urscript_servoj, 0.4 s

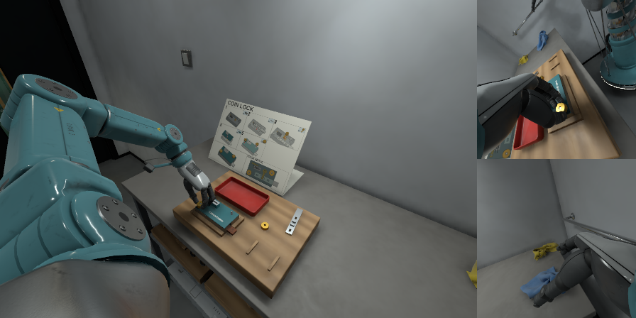R joints -3 26 29 140 61 -70 51, 425 -269 227, 36 77 -53, 92 -38 6, 96, tips 15 -12 123, 21 106 124, 4 106 125. L joints 37 104 -67 90 -29 56 73, 299 531 87, 0 0 -100, -45 89 0, 17, tips 15 -32 124, 24 -64 125, 6 -64 125. Torso joints 295. Base. Head 55 34. Camera 124 72 570, 48 68 -55, 82 -58 0
servoj([-0.0535, 0.4548, 0.5048, 2.4444, 1.0644, -1.2174, 0.8984]) # right
rq_move(0) # right
set_thumb([0.015, -0.012, 0.123]) # right
set_index([0.021, 0.106, 0.124]) # right
set_middle([0.004, 0.106, 0.125]) # right
servoj([0.6402, 1.8210, -1.1762, 1.5700, -0.5007, 0.9731, 1.2672]) # left
rq_move(211) # left
set_thumb([0.015, -0.032, 0.124]) # left
set_index([0.024, -0.064, 0.125]) # left
set_middle([0.006, -0.064, 0.125]) # left
set_torso([0.295])
set_base([0.000, 0.000, 0.0000])
set_head([0.9533, 0.5881])

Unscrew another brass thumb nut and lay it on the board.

servoj([0.6361, 1.7753, -1.1203, 1.5131, -0.5737, 1.0938, 1.2109]) # left
rq_move(201) # left
set_thumb([0.015, -0.030, 0.124]) # left
set_index([0.024, -0.066, 0.125]) # left
set_middle([0.006, -0.066, 0.125]) # left
set_head([0.9516, 0.5882])
